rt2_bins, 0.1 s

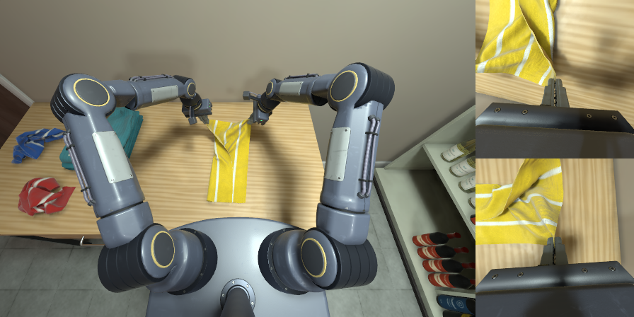R 613 -57 921, 16 38 -91, 99 -3 16, 2. L 613 141 923, 16 -20 -97, 2 98 -20, 2. Base. Head 0 60. Camera 41 0 1591, 49 0 -87, 0 -100 0

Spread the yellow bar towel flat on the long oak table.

0 126 125 132 127 129 128 255 125 130 132 125 128 128 255 128 128 128 128 128
